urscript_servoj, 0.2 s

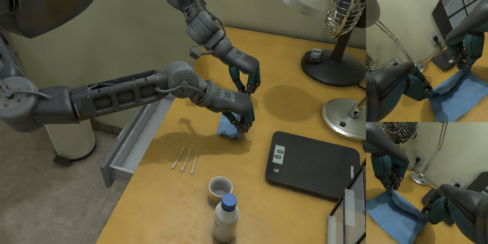R joints 65 31 -67 81 47 -44 30, 713 -81 955, 24 18 -95, 88 37 29, 0, tips 15 37 125, 22 50 126, 5 49 126, -13 47 122. L joints 59 20 -63 87 14 -71 64, 686 40 956, 30 -5 -95, -95 -6 -30, 0, tips 14 -39 125, 22 -51 126, 4 -46 124, -13 -47 122. Torso joints 331. Base. Camera 865 -679 1561, -34 62 -71, 88 48 0
servoj([1.1328, 0.5456, -1.1747, 1.4079, 0.8235, -0.7674, 0.5291]) # right
rq_move(255) # right
set_thumb([0.015, 0.037, 0.125]) # right
set_index([0.022, 0.050, 0.126]) # right
set_middle([0.005, 0.049, 0.126]) # right
set_ring([-0.013, 0.047, 0.122]) # right
servoj([1.0259, 0.3533, -1.1000, 1.5235, 0.2411, -1.2456, 1.1224]) # left
rq_move(255) # left
set_thumb([0.014, -0.039, 0.125]) # left
set_index([0.022, -0.051, 0.126]) # left
set_middle([0.004, -0.046, 0.124]) # left
set_ring([-0.013, -0.047, 0.122]) # left
set_torso([0.331])
set_base([0.000, 0.000, 0.0000])

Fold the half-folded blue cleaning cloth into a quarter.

servoj([1.1234, 0.5588, -1.1721, 1.4288, 0.8085, -0.7577, 0.5375]) # right
set_thumb([0.016, 0.051, 0.120]) # right
set_index([0.021, 0.041, 0.122]) # right
set_middle([0.005, 0.044, 0.124]) # right
servoj([1.0225, 0.3573, -1.1025, 1.5366, 0.2291, -1.2486, 1.1286]) # left
set_thumb([0.016, -0.053, 0.121]) # left
set_index([0.020, -0.041, 0.122]) # left
